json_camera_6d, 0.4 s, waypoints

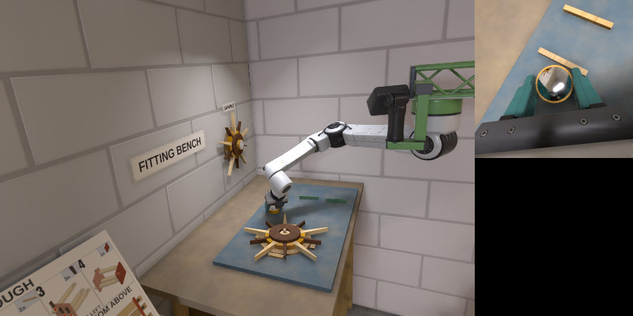R 171 234 1427, -5 58 81, 98 -14 16, 54. Base. Camera 679, -9 -96 -28
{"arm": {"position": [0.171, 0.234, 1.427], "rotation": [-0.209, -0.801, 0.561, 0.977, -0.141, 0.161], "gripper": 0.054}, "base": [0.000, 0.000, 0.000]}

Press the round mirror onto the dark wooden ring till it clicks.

{"arm": {"position": [0.166, 0.179, 1.381], "rotation": [-0.312, -0.785, 0.536, 0.940, -0.175, 0.292], "gripper": 0.044}, "base": [0.000, 0.000, 0.000]}
